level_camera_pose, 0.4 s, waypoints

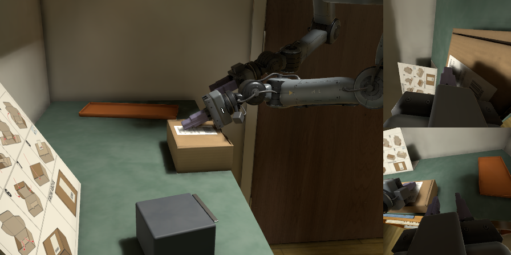R 88 302 1242, -87 40 -29, -32 0 95, 40. L -6 354 1039, -89 43 -16, 43 90 7, 0. Base. Camera 1242, 1 33 94, 100 -2 0
R522576560413540471468500595040 L498588510411543484543590507000 B500500500

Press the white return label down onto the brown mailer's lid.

R522576561 L506587511411544484543590507000
